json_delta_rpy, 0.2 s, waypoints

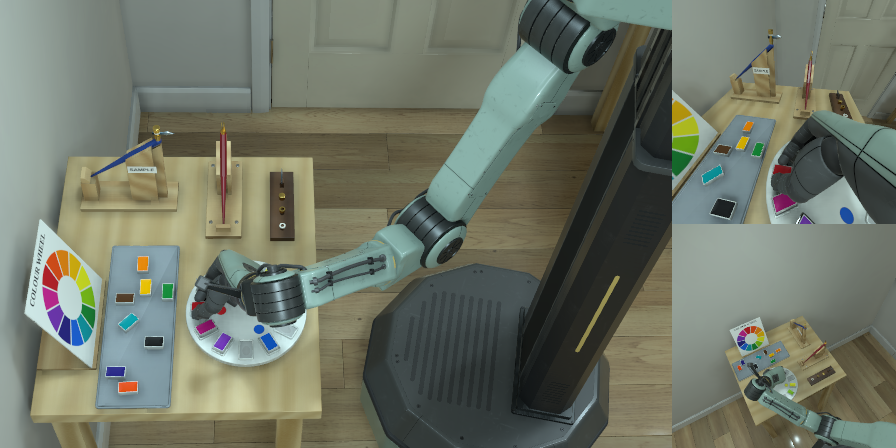R 572 337 34, 51 17 -84, 10 -98 -14, 5, tips 20 38 148, 21 72 150, 8 53 83, -13 50 73. Camera 279 1141 1460, 6 -58 -81, -98 -18 6

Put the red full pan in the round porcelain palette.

{"arm": {"position": {"x": -0.2, "y": -1.0, "z": -0.5}, "rotation": {"roll": -2.4, "pitch": -0.4, "yaw": 0.2}, "grip": 0.00, "thumb": {"thumb_x": 1.4, "thumb_y": 4.2, "thumb_z": -1.0}, "index": {"index_x": 0.2, "index_y": -4.2, "index_z": -1.2}, "middle": {"middle_x": -0.1, "middle_y": -0.1, "middle_z": -0.2}, "ring": {"ring_x": 0.0, "ring_y": 0.0, "ring_z": -0.1}}}
